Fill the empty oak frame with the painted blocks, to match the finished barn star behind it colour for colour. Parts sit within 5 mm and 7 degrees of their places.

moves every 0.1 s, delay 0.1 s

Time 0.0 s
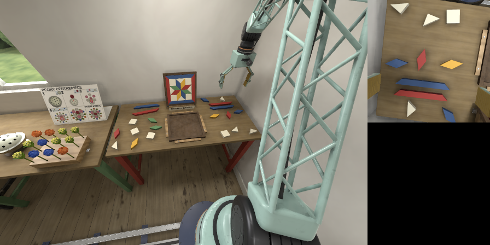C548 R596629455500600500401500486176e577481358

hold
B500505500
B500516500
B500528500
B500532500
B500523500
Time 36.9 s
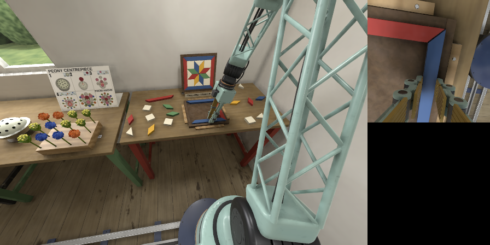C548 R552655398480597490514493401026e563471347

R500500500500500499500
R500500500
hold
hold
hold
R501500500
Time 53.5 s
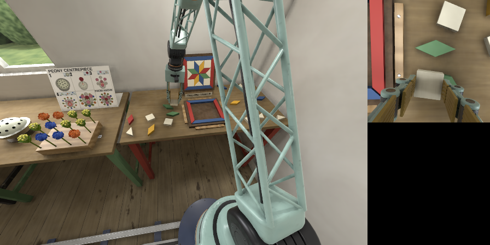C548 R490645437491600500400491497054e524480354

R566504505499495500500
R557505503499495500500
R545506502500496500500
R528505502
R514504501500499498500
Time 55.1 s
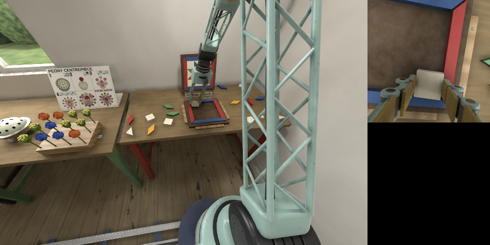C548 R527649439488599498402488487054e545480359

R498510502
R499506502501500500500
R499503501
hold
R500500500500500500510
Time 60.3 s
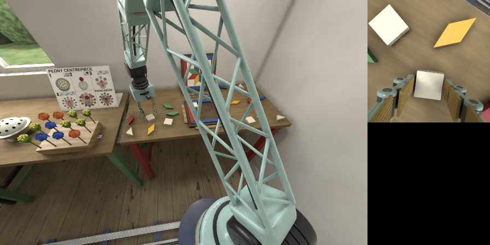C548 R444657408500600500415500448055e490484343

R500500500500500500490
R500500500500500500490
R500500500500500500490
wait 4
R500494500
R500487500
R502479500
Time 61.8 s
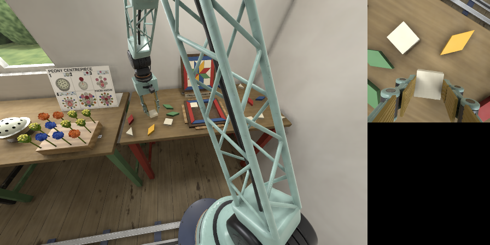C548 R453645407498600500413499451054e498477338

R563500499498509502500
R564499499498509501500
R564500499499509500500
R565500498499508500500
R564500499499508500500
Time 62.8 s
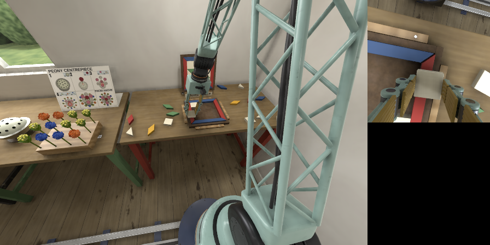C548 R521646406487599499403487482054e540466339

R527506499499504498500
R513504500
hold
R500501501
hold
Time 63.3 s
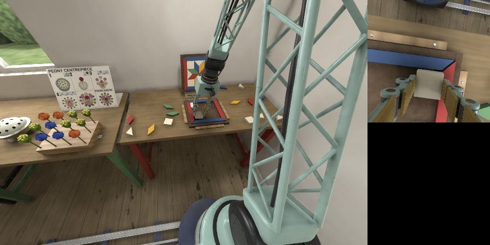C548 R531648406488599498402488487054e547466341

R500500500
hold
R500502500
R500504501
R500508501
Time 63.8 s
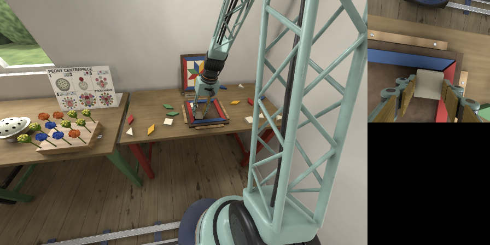C548 R531648406488599498402488486054e547466341

R500510500
R499511499
R499509498
R499506498
R500503498
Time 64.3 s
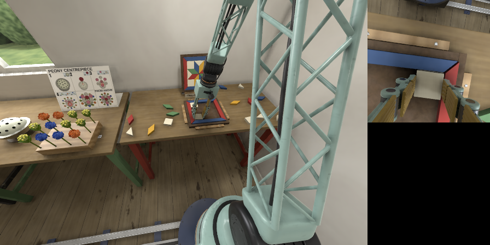C548 R531653405488599498402488487054e547469344

R500501499
R500501500500500500510
R500500500500500500506
hold
hold
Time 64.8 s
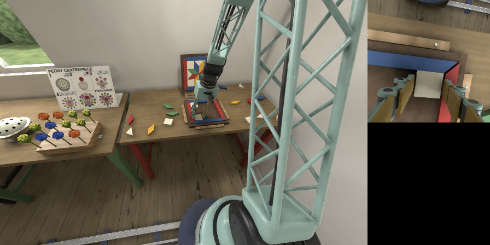C548 R531654405488599499402488487064e547469345

R499500500
R497500499
R495500499
hold
R498500500
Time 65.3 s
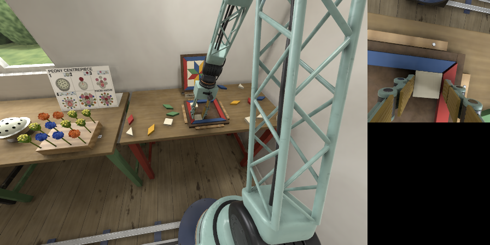C548 R530654405488599499402488487060e546469345

hold
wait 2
R501500500
R502499500
R501495500
R499489500500500500508
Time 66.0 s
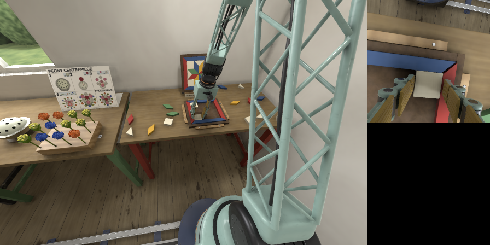C548 R530653405488599499402488487060e546469344

R495483499500501500500
R489482498500502500500
R475487496499504498500
R461494495499507497500
R447498493499509496500
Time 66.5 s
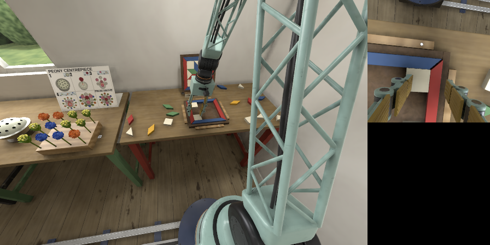C548 R522646404490599499401490492068e543465338

R440500491500510496500
R435503490500511497500
R435506490500511497500
R442510491500509498500
R452512492500508499500
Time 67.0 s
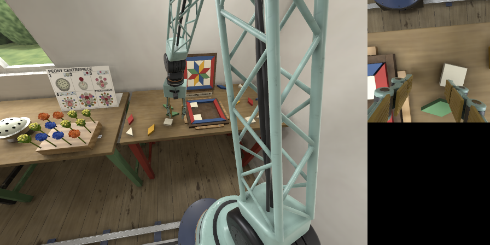C548 R489647399499600500401499511068e521467335

R470511495500505500500
R484508498500502501500
R495505499
hold
R501500500
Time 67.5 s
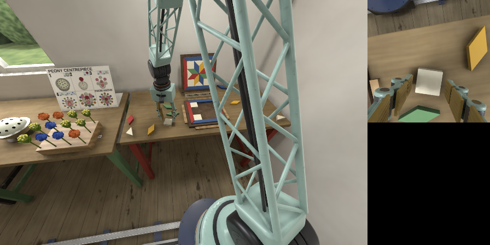C548 R477652397501600500402501518068e509471336

hold
R501500500500501501500
R500504500
R500509501
R500512501
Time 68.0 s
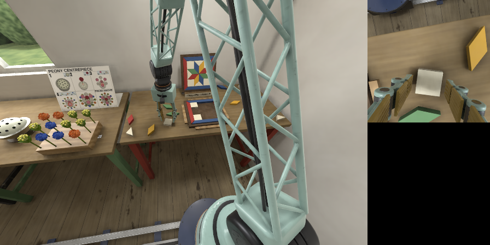C548 R477653397500600500402500518068e510471337

R500510500
R500506500
R500503500
hold
R500500500500500500460
R500500500500500500460
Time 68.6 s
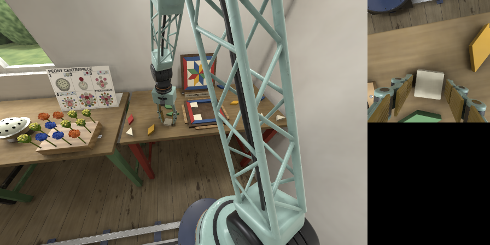C548 R478657397500600500402500518068e508474339

R500500500500500500460
R500500500500500500460
R500500500500500500460
R500500500500500500490
R500500500500500500490
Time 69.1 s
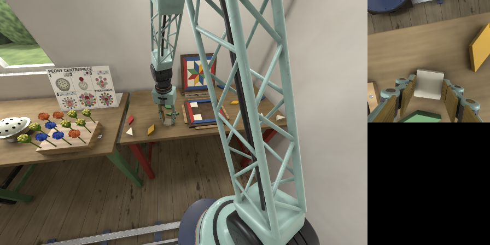C548 R478657397500600500402500518054e508474339

R500500500500500500490
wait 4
R500491500
R500480500
R502469500
R505465501500499500500
R517468501499497500500
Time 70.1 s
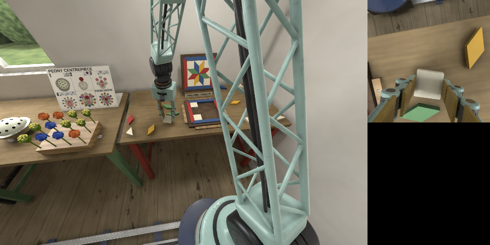C548 R478647397500600501402500518054e511469334

R529476503499495500500
R544488505499494500500
R553496505499493499500
R551500505500493499500
R543500503500494498500
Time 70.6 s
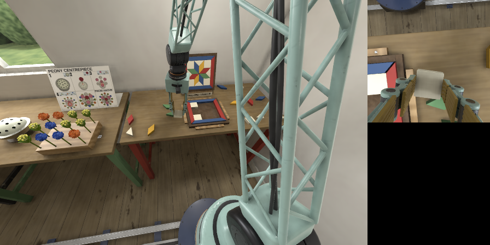C548 R498638399498600500400498507054e525462329

R528500503500496497500
R514501502500498497500
R504501500
hold
hold
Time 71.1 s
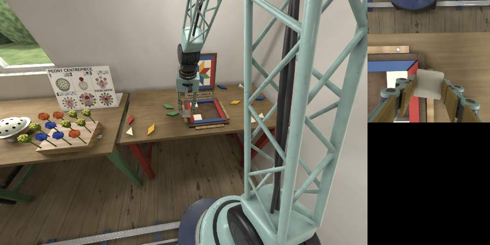C548 R509638400500600500400500502054e531462329

hold
B500498500
B500490500
B500477500
B500463499
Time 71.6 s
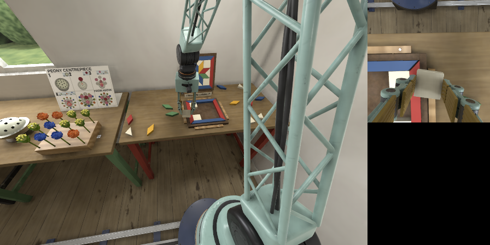C548 R509638400501600500400501502054e530462329

B500455499
B500455500
B500463500
R500500500 B500478500
hold
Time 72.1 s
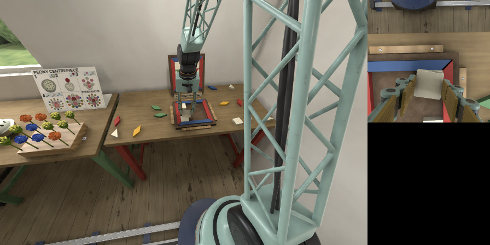C548 R509638400499600500400499502054e530462329

hold
hold
hold
hold
hold
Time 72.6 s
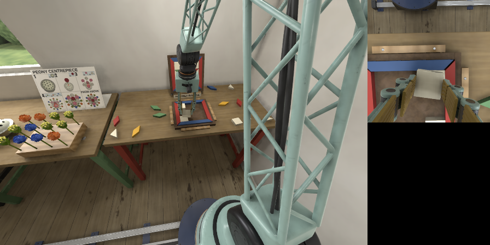C548 R509638400500600500400500502054e531462329

R503503501
R508507502500499499500
R518511504500497498500
R529512507501495496500
R541511510501493495500
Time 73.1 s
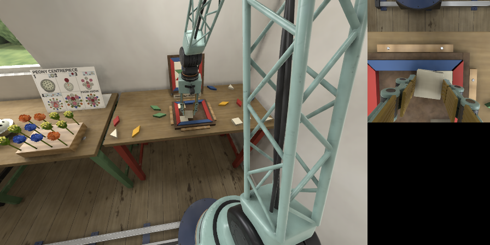C548 R515642401502600500400502499054e532463332

R547510511501493494500
R544508510501494493500
R536507508501494493500
R523505505
R511504503501498496500
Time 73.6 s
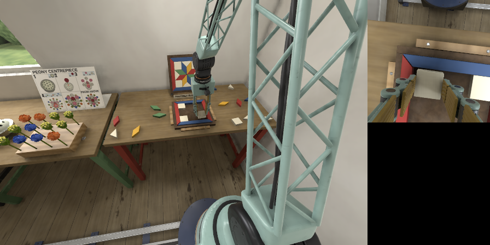C548 R536647406509600501401509487054e540466338

R503502501
hold
hold
hold
hold
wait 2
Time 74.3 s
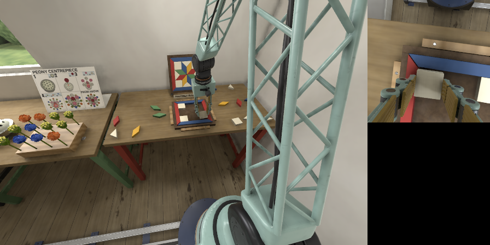C548 R538648407512599502402512486054e539466339

R499500501
hold
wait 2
R500501499500500501500
R501504499
R501507499
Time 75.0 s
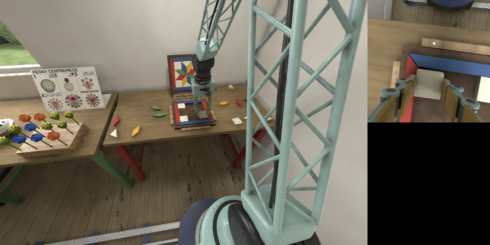C548 R537648407511599502402512486054e540466340

R500510500
R500511499
R501510498
R501506498
R500503499
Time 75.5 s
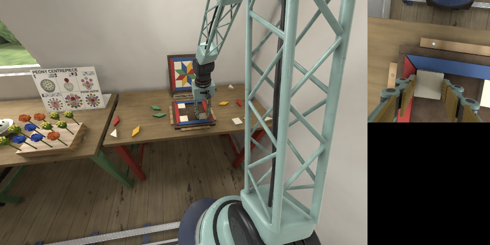C548 R538653406511599501402511486054e539469343

R500501499
R500500499499500500510
R500500499500500500506
hold
hold
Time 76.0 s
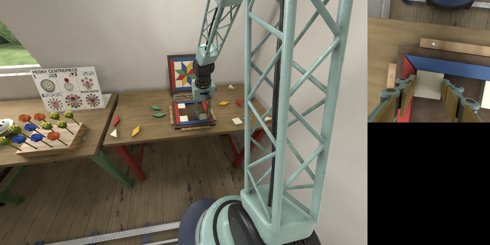C548 R538654406511599502402511486054e539469343

R501500501
R503500501
R505500501
hold
R502500500
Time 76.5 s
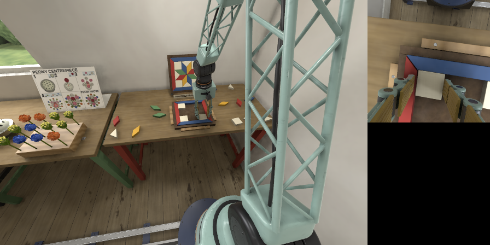C548 R539654406511599502402511486060e540469344

hold
hold
R499500500
R498499500
R499494500
R500489499500500500508
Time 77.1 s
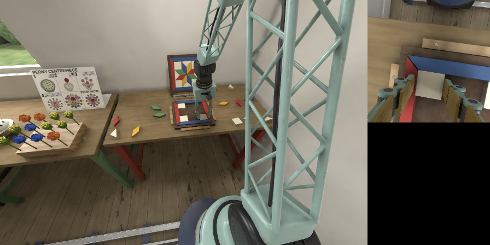C548 R539654406511599502402511486060e540469343

R504484499
R510483499
R523487497499499501500
R535493496499497502500
R548498494499496503500
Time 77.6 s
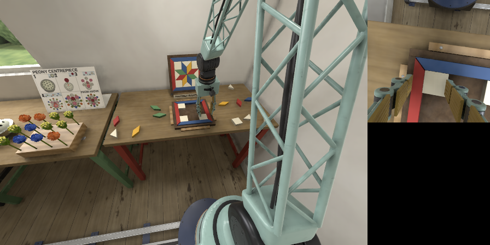C548 R544646405510599502402511486068e544465338

R556500492499496503500
R561500492499496502500
R561501492499496502500
R560503491499496502500
R558506491499496501500
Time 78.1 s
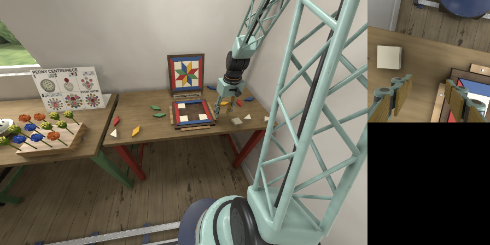C548 R573646402503600501403503478068e564463335

R550510493499497500500
R541512494499497500500
R526512497
R513508499
R504504500
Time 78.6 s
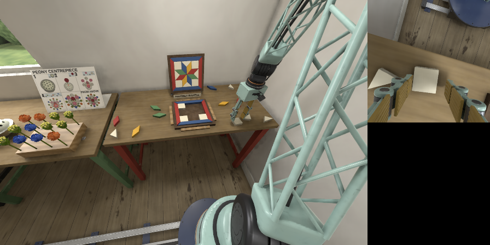C548 R597651398498600500404498472068e581467338

hold
hold
hold
hold
R500505500
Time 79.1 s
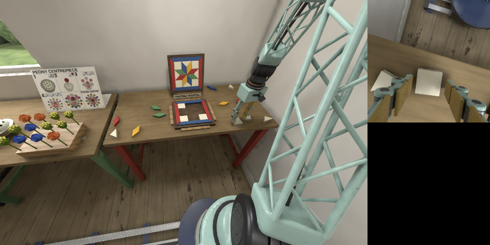C548 R599652398500600500404500472068e581467338

R500510501
R500512501
R500510500
R500506500
R500503500
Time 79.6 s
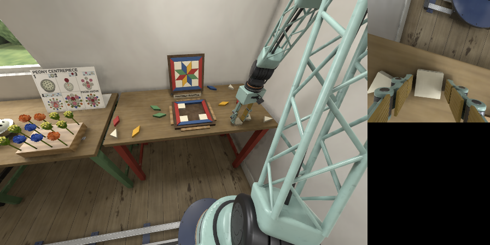C548 R599656398500600499404500472068e582469342

hold
R500500500501500500460
R500500500500500500460
R500500500500500500460
R500501500500500500460
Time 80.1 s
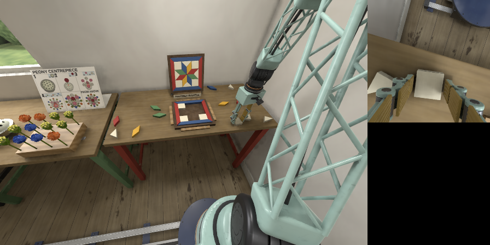C548 R599657398500600500404500472058e582470342

R500500500500500500490
R500500500500500500490
R500501500500500500490
hold
hold
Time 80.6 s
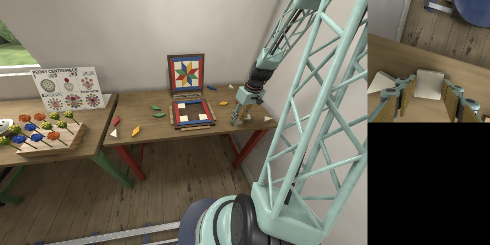C548 R599657398500600500404500472054e582470342

hold
hold
R500494500
R499487500
R498480500
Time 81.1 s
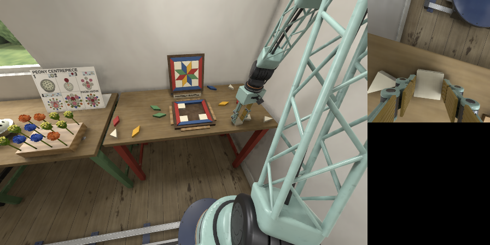C548 R599655398500600500404500472054e582469341

R495477503
R486478509500501500500
R474484518500501499500
R460492526500502498500
R450498532500503497500
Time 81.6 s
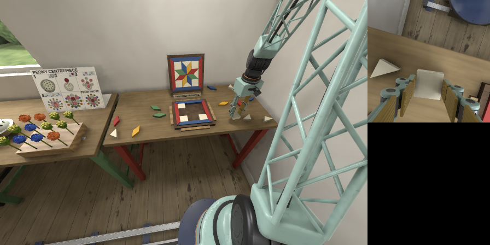C548 R590645404502600500404502473054e575464335

R444500536501504498500
R443501537502504498500
R443501536502503499500
R442501537502503499500
R442501537502503499500
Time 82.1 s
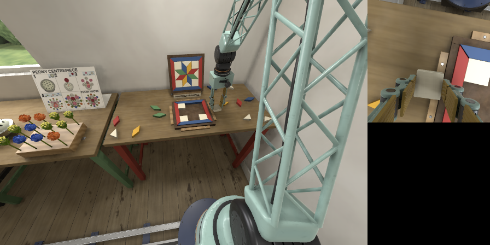C548 R560645423509600500402509480054e556469346

R445504535502503499500
R452505530502503500500
R462506524503502500500
R476506516502501501500
R488505508
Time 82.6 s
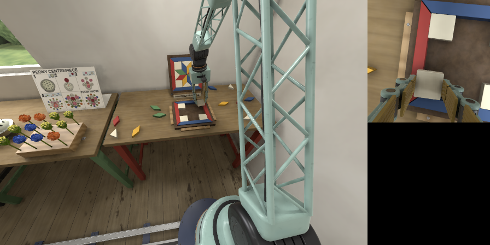C548 R535647439513599500402513486054e538478356

hold
hold
hold
hold
R500502500500501500500
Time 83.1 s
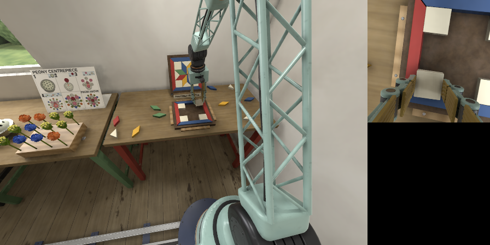C548 R533648440511599501402512486054e537479357

R500504500
R500508500
R500510500
R500511500
R501509501
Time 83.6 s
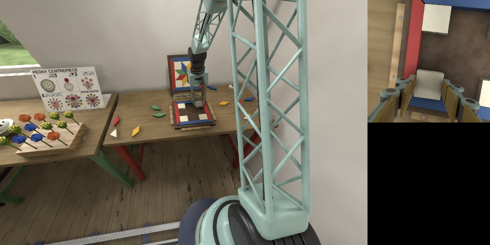C548 R533651440512599501402512487054e537481359

R501506502
R500503501
hold
R500501500500500500510
R500501500500500500506
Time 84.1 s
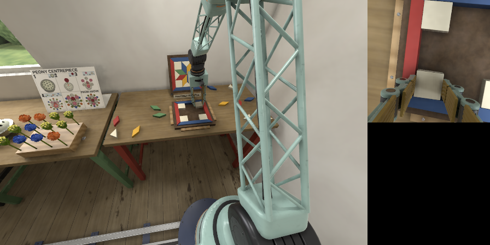C548 R533654440512599501402512487054e537483360

hold
R500500500
hold
R503500500
R505500501
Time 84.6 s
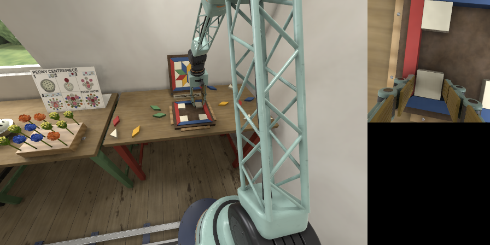C548 R533654440512599501402512487060e537483361

R504500501
hold
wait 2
R499499500
R499494500
R500489500500500500492
